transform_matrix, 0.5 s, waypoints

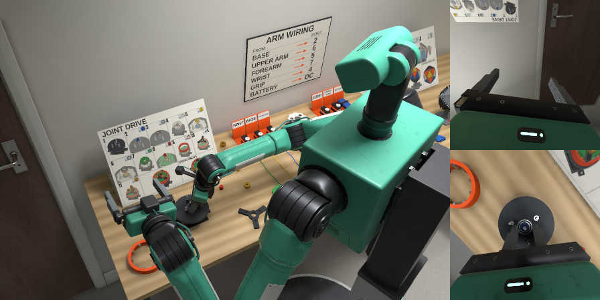R 511 203 873, 25 22 -94, 67 -75 1, 31. L 402 469 1264, 97 -23 -7, 24 95 19, 110. Base. Camera -191 769 1996, 50 -52 -69, -72 -70 1
right matrix: 0.702 0.665 0.254 0.511 0.629 -0.747 0.218 0.203 0.334 0.007 -0.942 0.873; gripper: 0.031
left matrix: -0.025 0.240 0.970 0.402 0.199 0.953 -0.231 0.469 -0.980 0.187 -0.071 1.264; gripper: 0.110
base: 0.000 0.000 0.000

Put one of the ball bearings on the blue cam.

right matrix: 0.706 0.661 0.254 0.511 0.623 -0.750 0.221 0.203 0.337 0.002 -0.942 0.871; gripper: 0.042
left matrix: -0.025 0.240 0.970 0.402 0.199 0.953 -0.231 0.469 -0.980 0.187 -0.072 1.265
base: 0.000 0.000 -0.001
